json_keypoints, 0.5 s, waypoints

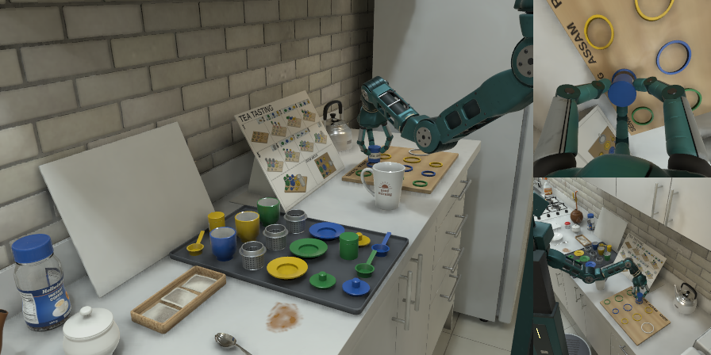R 111 -607 77, -16 -11 -98, 28 95 -16, 37, tips 0 -27 152, 24 14 152, -22 13 152. Base. Camera 900 746 539, -27 -90 -34, -95 30 -5
{"arm": {"points": [130.2, -592.7, 194.7, 102.6, -633.3, 81.6, 118.5, -579.7, 72.7], "thumb": [0.0, -27.3, 152.4], "index": [23.5, 13.6, 152.4], "middle": [-22.0, 12.7, 152.2]}, "base": [0.0, 0.0, 0.000]}

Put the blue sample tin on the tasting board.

{"arm": {"points": [129.9, -593.3, 183.3, 104.8, -626.4, 68.8, 116.5, -587.2, 62.4], "thumb": [0.0, -17.0, 148.5], "index": [12.6, 4.6, 147.4], "middle": [-10.7, 6.5, 147.2]}, "base": [0.3, 0.0, 0.000]}
